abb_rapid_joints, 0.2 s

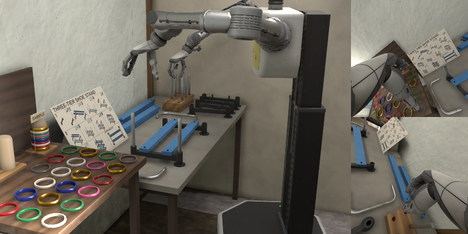R joints 15 98 -43 106 105 -25 -21, 512 -567 234, 1 0 -100, 90 44 1, 32, tips 15 27 134, 26 75 135, 7 75 135, -11 44 71. L joints 72 90 -67 109 -97 50 -151, 595 320 434, 7 -2 -100, -97 25 -7, 104, tips 9 10 133, 25 -112 135, 6 -113 135, -11 -113 131. Torso joints 741. Base. Camera 355 2009 809, 6 -95 -31, -100 -7 0
T_ROB_R: MoveAbsJ [15.4,98.1,-42.5,106.3,105.0,-24.6,-20.8], vmax, fine, tool0;
T_ROB_R: g_MoveTo 31.8;
T_ROB_R: Set_thumb [14.6,26.7,134.2];
T_ROB_R: Set_index [25.8,74.8,135.5];
T_ROB_R: Set_middle [7.0,74.6,135.1];
T_ROB_R: Set_ring [-10.6,43.6,71.0];
T_ROB_L: MoveAbsJ [72.3,90.0,-66.7,109.3,-97.1,50.0,-151.4], vmax, fine, tool0;
T_ROB_L: g_MoveTo 103.7;
T_ROB_L: Set_thumb [8.8,9.9,133.1];
T_ROB_L: Set_index [24.9,-112.5,134.8];
T_ROB_L: Set_middle [6.5,-112.6,135.3];
T_ROB_L: Set_ring [-11.4,-113.2,131.3];
Set_torso [741.0];
Set_base [0.0,0.0,0.0];

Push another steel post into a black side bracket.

T_ROB_R: MoveAbsJ [12.1,98.9,-39.4,99.4,115.5,-26.7,-30.5], vmax, fine, tool0;
T_ROB_R: g_MoveTo 31.9;
T_ROB_R: Set_thumb [14.9,26.2,134.2];
T_ROB_R: Set_middle [7.0,74.4,135.8];
T_ROB_R: Set_ring [-10.6,43.7,70.7];
T_ROB_L: MoveAbsJ [72.4,90.0,-66.7,109.3,-97.2,50.1,-151.4], vmax, fine, tool0;
